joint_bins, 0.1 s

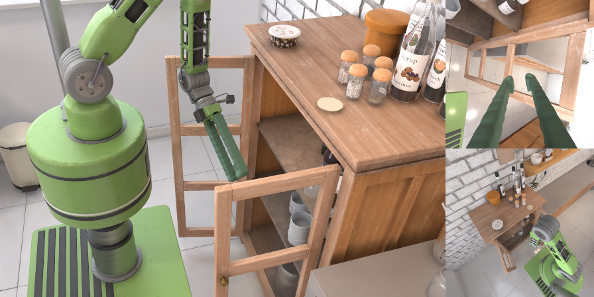R joints -9 39 144 80 -50 -91, 455 -184 1048, 23 -73 -64, 27 -59 76, 33. Torso joints 155. Camera 136 -1078 1898, 23 75 -62, 96 -28 2

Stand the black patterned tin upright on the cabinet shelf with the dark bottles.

122 117 127 137 134 125 125 128
